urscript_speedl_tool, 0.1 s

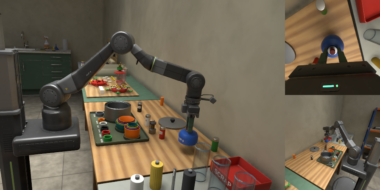R 241 412 917, 0 100 0, -5 0 -100, 32. Base. Camera 533, 2 28 96, 100 -6 0

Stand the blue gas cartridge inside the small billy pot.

speedl(in_tool([-0.167, -0.136, -0.098, 0.00, 0.00, 0.00]), a=5)
rq_move(254)
set_base([0.000, 0.000, 0.00])
